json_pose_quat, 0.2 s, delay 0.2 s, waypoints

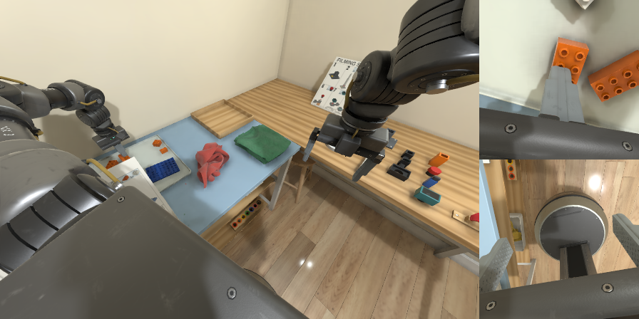R 455 -14 263, 0 0 -100, 0 -100 0, 110. L 263 775 39, -1 1 -100, -99 11 1, 0. Base. Camera 114 39 571, 57 36 -74, 54 -84 0
{"right": {"position": [0.455, -0.014, 0.263], "rotation": [0.001, -1.000, 0.000, -0.001], "gripper": 0.110}, "left": {"position": [0.263, 0.775, 0.039], "rotation": [0.000, 0.669, -0.744, -0.005], "gripper": 0.000}, "base": [0.000, 0.000, 0.000]}

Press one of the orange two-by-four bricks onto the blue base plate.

{"right": {"position": [0.456, -0.011, 0.262], "rotation": [0.000, -1.000, 0.000, 0.000]}, "left": {"position": [0.265, 0.777, 0.036], "rotation": [-0.001, 0.666, -0.746, 0.001]}, "base": [0.000, 0.000, -0.001]}
